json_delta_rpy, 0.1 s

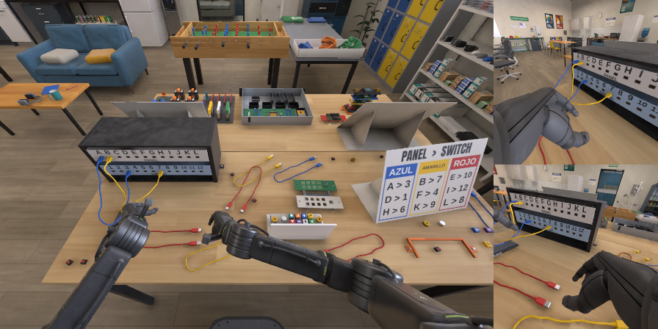R 401 122 121, -3 54 -84, 100 5 0, 17, tips 13 18 105, 13 60 106, 5 37 63, -8 34 56, -18 33 50. L 451 319 172, 60 -22 -77, -35 -94 0, 18, tips 12 -18 105, 12 -61 105, 6 -36 63, -8 -34 56, -18 -33 50. Base. Head 0 48. Camera 131 2 742, 67 0 -75, 0 -100 0

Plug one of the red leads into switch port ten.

{"right": {"position": {"x": -1.3, "y": 6.1, "z": -12.5}, "rotation": {"roll": -0.2, "pitch": -0.2, "yaw": 0.2}}, "left": {"grip": 0.22}}
